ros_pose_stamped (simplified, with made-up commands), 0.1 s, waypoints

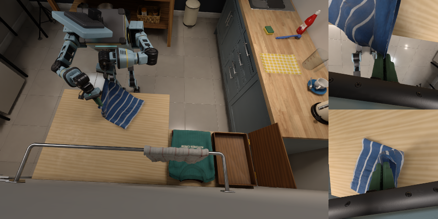R 678 6 159, 44 34 -83, 9 -94 -34, 2. L 458 22 183, -2 -25 -97, -9 -96 25, 3. Base. Camera 1165 403 1131, -41 5 -91, 3 100 4
right_pose: {position: {x: 0.6778, y: 0.0056, z: 0.1593}, orientation: {x: -0.956, y: -0.004, z: -0.230, w: 0.179}}
right_gripper: {position: 0.0024}
left_pose: {position: {x: 0.4582, y: 0.0223, z: 0.1826}, orientation: {x: 0.991, y: -0.047, z: -0.004, w: 0.125}}
left_gripper: {position: 0.0027}
base: {forward: 0.0000, left: 0.0000, turn_left: 0.000}

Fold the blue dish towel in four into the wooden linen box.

right_pose: {position: {x: 0.6769, y: 0.0048, z: 0.1928}, orientation: {x: -0.957, y: -0.003, z: -0.227, w: 0.178}}
right_gripper: {position: 0.0000}
left_pose: {position: {x: 0.4593, y: 0.0272, z: 0.2162}, orientation: {x: 0.988, y: -0.046, z: -0.007, w: 0.146}}
left_gripper: {position: 0.0000}
base: {forward: 0.0004, left: 0.0003, turn_left: 0.000}
